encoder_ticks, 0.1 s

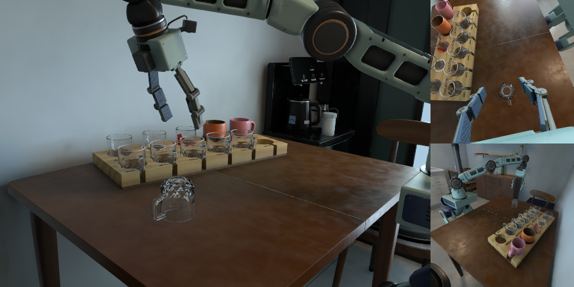R joints -52 62 -22 22 -1 112 -54, 492 383 228, 3 -42 -91, -100 -5 -1, 88. Torso joints 240. Camera -81 898 373, 65 -71 -26, -73 -68 2
1456,2752,1797,2303,2040,3325,1434,88,240

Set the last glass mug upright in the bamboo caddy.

1445,2762,1802,2342,2037,3285,1435,105,240
